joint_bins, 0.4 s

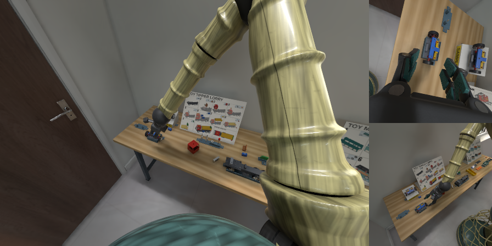R joints 138 9 28 121 60 23 75, 719 -9 139, 51 16 -84, 69 -67 29, 60. Torso joints 617. Base. Head -16 40. Camera 132 -24 675, 74 -21 -64, -27 -96 0

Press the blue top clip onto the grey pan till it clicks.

done
